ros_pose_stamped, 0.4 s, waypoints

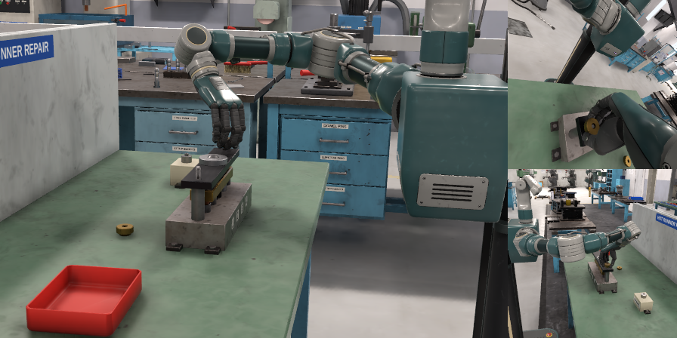R 460 -243 145, 0 2 -100, -76 64 1, 23, tips 15 29 124, 22 66 125, 4 67 125, -13 61 122, -27 63 110. Base. Camera 172 1201 450, 15 -96 -24, -99 -16 2
pose: {position: {x: 0.4604, y: -0.2431, z: 0.1448}, orientation: {x: -0.422, y: 0.907, z: 0.008, w: 0.005}}
gripper: {position: 0.0231}
thumb: {thumb_x: 0.0146, thumb_y: 0.0286, thumb_z: 0.1238}
index: {index_x: 0.0217, index_y: 0.0663, index_z: 0.1253}
middle: {middle_x: 0.0037, middle_y: 0.0671, middle_z: 0.1254}
ring: {ring_x: -0.0126, ring_y: 0.0606, ring_z: 0.1219}
little: {little_x: -0.0271, little_y: 0.0629, little_z: 0.1096}
base: {forward: 0.0000, left: 0.0000, turn_left: 0.000}

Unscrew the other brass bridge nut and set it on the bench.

pose: {position: {x: 0.4620, y: -0.2430, z: 0.1450}, orientation: {x: -0.767, y: 0.642, z: 0.004, w: 0.005}}
gripper: {position: 0.0082}
thumb: {thumb_x: 0.0160, thumb_y: 0.0471, thumb_z: 0.1181}
index: {index_x: 0.0205, index_y: 0.0536, index_z: 0.1215}
middle: {middle_x: 0.0041, middle_y: 0.0599, middle_z: 0.1230}
ring: {ring_x: -0.0126, ring_y: 0.0613, ring_z: 0.1219}
